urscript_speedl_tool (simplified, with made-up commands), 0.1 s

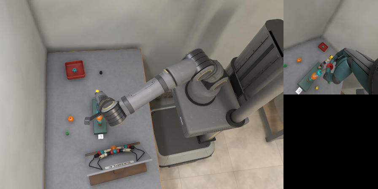R -61 959 382, -14 99 -3, -22 0 98, 8, tips 14 24 91, 15 51 92, 5 38 53. Base. Camera 1959, 10 90 42, 99 -11 0

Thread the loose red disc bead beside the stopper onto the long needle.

speedl(in_tool([-0.001, 0.002, 0.037, 0.00, 0.00, 0.00]), a=5)
rq_move(255)
set_thumb([0.000, 0.000, 0.000])
set_index([0.000, 0.000, 0.000])
set_middle([0.000, 0.000, 0.000])
set_base([0.000, 0.000, 0.00])
